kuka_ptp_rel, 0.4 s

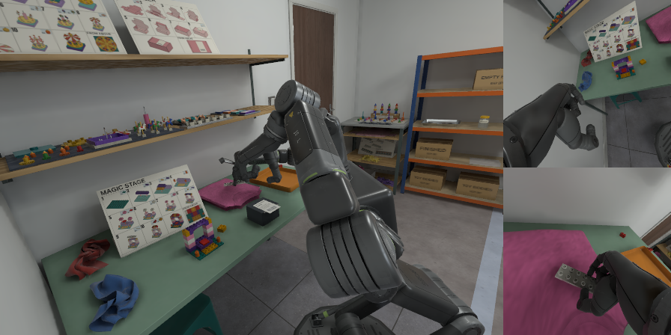R joints 43 88 -27 99 51 -89 103, 454 -626 73, 23 0 -97, -1 -100 0, 16, tips 17 25 107, 18 67 108, 6 45 63, -10 43 56, -22 42 51. L joints 147 46 -66 109 113 -105 54, 339 151 402, 0 0 -100, -94 35 0, 28, tips 16 -17 106, 16 -77 107, 6 -44 74, -10 -40 66, -21 -39 60. Torso joints 155. Base. Camera 358 703 648, -1 -94 -34, -99 5 -9

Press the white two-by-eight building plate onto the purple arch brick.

R: PTP_REL {A1 -0.07, A2 0.07, A3 -0.05, A4 -0.11, A5 0.09, A6 0.20, A7 -0.02}
R: GRIP(1.1)
L: PTP_REL {A1 0.06, A2 -0.17, A3 -0.03, A4 -0.03, A5 0.00, A6 0.00, A7 0.11}
L: GRIP(27.8)
SET_base({forward 20.8, left 111.7, turn_left 3.00})
